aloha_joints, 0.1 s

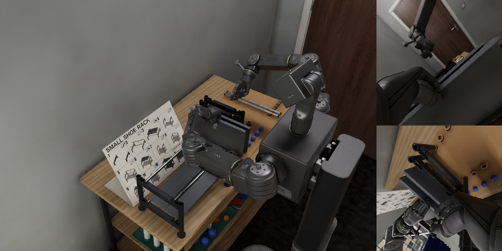R joints 98 69 -120 70 157 -80 72, 494 -346 275, -1 100 4, 0 4 -100, 19, tips 12 23 104, 20 55 106, 5 55 105, -8 34 56, -18 33 50. L joints 73 -5 -94 56 121 -32 -54, 509 -237 172, 1 -34 -94, -2 94 -34, 0, tips 12 -35 104, 16 -47 106, 4 -48 106, -8 -34 56, -18 -33 50. Torso joints 802. Base. Camera -205 983 1407, 44 -60 -67, -81 -59 0
[1.274, -0.080, -1.646, 0.983, 2.120, -0.554, -0.948, 0.00, 0.012, -0.035, 0.104, 0.016, -0.047, 0.106, 0.004, -0.048, 0.106, -0.008, -0.034, 0.056, -0.018, -0.033, 0.050, 1.708, 1.199, -2.101, 1.222, 2.747, -1.397, 1.251, 0.24, 0.012, 0.023, 0.104, 0.020, 0.055, 0.106, 0.005, 0.055, 0.105, -0.008, 0.034, 0.056, -0.018, 0.033, 0.050, 0.802, 0.000, 0.000, 0.000]

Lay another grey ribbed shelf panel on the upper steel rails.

[1.342, -0.057, -1.651, 1.050, 2.106, -0.557, -0.859, 0.00, 0.012, -0.043, 0.101, 0.016, -0.041, 0.103, 0.005, -0.045, 0.104, -0.009, -0.034, 0.055, -0.018, -0.033, 0.050, 1.708, 1.200, -2.102, 1.224, 2.746, -1.396, 1.251, 0.24, 0.013, 0.023, 0.104, 0.020, 0.056, 0.105, 0.005, 0.055, 0.105, -0.008, 0.034, 0.056, -0.018, 0.033, 0.050, 0.802, 0.000, 0.000, 0.000]
